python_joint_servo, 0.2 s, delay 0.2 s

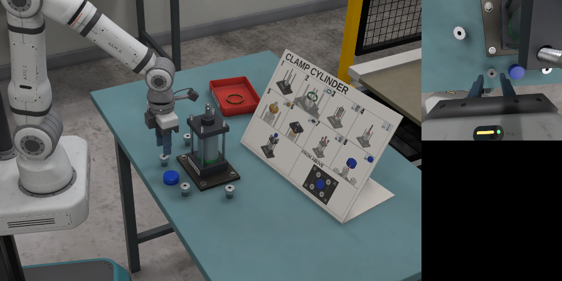R joints 10 0 131 0 50 -29, 396 -60 66, 0 0 -100, 32 -95 0, 37. Torso joints 390. Camera 336 -1386 1027, 12 81 -58, 99 -14 0
arm.servo_j([0.178, -0.006, 2.281, 0.002, 0.870, -0.501])
arm.gripper.move(0.037)
torso.move(0.390)

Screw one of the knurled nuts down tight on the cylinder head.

arm.servo_j([0.175, 0.048, 2.327, -0.010, 0.769, -0.490])
